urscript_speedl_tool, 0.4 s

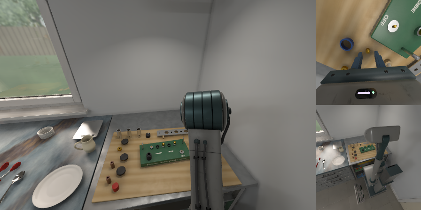R 243 585 497, 0 100 1, -71 -1 70, 36. Base. Camera 1539, 0 48 88, 100 0 0

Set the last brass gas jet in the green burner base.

speedl(in_tool([0.002, -0.001, 0.058, 0.03, 0.00, 0.00]), a=5)
rq_move(172)
set_base([0.000, 0.000, 0.000])
